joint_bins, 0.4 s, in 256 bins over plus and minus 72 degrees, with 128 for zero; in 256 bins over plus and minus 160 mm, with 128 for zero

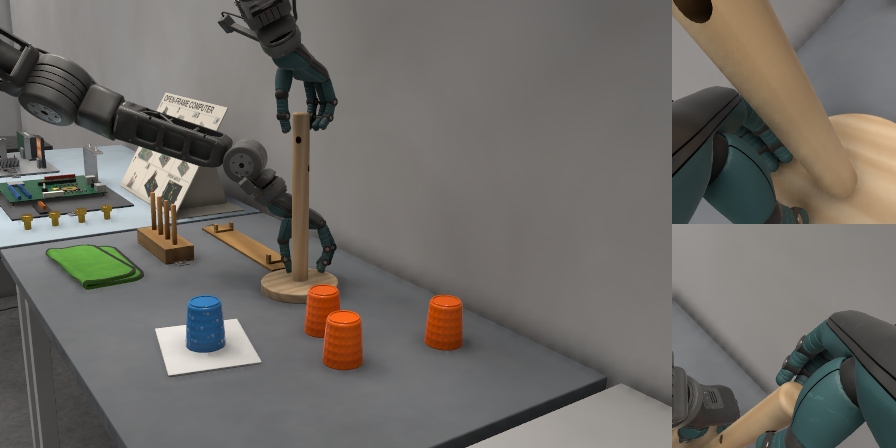R joints 93 33 -98 92 64 -59 54, 634 -73 1102, -1 0 -100, 97 26 -1, 45, tips 15 17 125, 21 76 125, 4 77 125, -13 76 121. L joints 54 0 -70 39 50 -35 13, 666 -46 833, -3 -10 -99, -88 47 -2, 41, tips 14 -19 125, 21 -76 126, 5 -75 125, -13 -76 122. Torso joints 452. Base. Camera 7 -1094 1262, 55 79 -27, 82 -57 2

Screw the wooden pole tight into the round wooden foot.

119 129 140 112 173 136 33 119 128 128 128 128 128 128 128 128 128 128 128 128 128 128 128 129 128 128 129 116 129 128 128 128 128 128 128 128 128 128 128 128 127 128 128 128
